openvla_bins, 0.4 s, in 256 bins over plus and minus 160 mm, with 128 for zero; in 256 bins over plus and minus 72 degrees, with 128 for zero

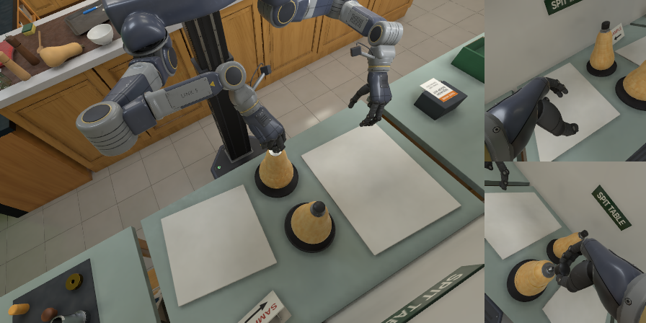R 90 -58 697, 14 48 87, 71 56 -42, 24, tips 15 27 124, 24 65 125, 5 66 125, -10 43 56, -22 42 51. L 393 -162 773, -21 56 80, -29 -82 50, 70, tips 15 -5 124, 24 -89 125, 6 -89 125, -10 -40 66, -21 -39 60. Base. Camera 866, -14 -48 -87

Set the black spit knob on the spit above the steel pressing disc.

136 124 133 127 127 127 23 128 128 128 128 128 128 128 128 128 128 128 128 128 128 128 128 128 128 128 128 128 185 128 128 128 128 128 128 128 128 128 128 128 128 128 128 128 128 128 128
